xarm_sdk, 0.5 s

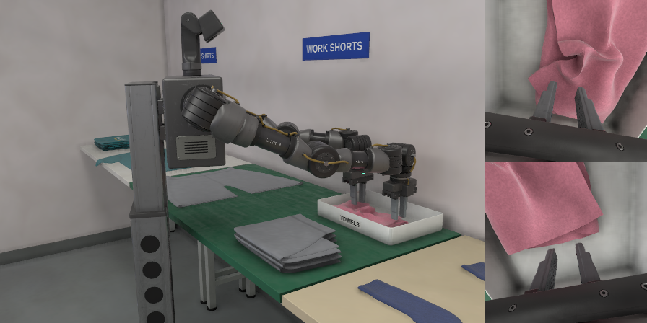R 709 -163 54, 2 1 -100, 93 37 2, 28. L 638 15 57, 2 0 -100, -93 -37 -2, 28. Base. Camera 1 -1516 566, 13 97 -21, 99 -14 -3
right.set_servo_cartesian([708.6, -162.7, 54.4, 178.8, -0.1, 111.6])
right.set_gripper_position(219)
left.set_servo_cartesian([638.3, 15.1, 57.2, -178.6, -0.3, -68.1])
left.set_gripper_position(219)
base.move(0.0, 0.0, 0.0)

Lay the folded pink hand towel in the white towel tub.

right.set_servo_cartesian([708.4, -158.2, 54.1, 178.7, -0.1, 111.6])
left.set_servo_cartesian([638.7, 21.3, 57.0, -178.9, 0.0, -68.0])
